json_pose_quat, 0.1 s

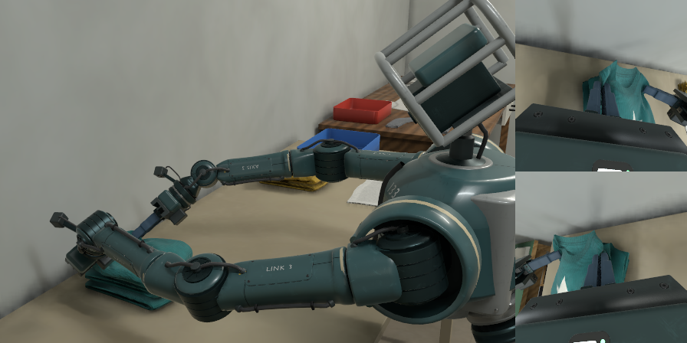R 743 -61 81, 55 55 -63, 32 -83 -45, 3. L 750 95 79, 57 -53 -63, -29 -84 45, 5. Base. Camera -121 1066 676, 42 -86 -30, -90 -44 0
{"right": {"position": [0.743, -0.061, 0.081], "rotation": [0.277, -0.899, -0.075, -0.332], "gripper": 0.003}, "left": {"position": [0.750, 0.095, 0.079], "rotation": [0.274, 0.900, -0.062, 0.334], "gripper": 0.005}, "base": [0.000, 0.000, 0.000]}

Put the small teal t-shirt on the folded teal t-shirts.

{"right": {"rotation": [0.277, -0.899, -0.074, -0.331], "gripper": 0.018}, "left": {"rotation": [0.273, 0.900, -0.059, 0.335], "gripper": 0.019}}
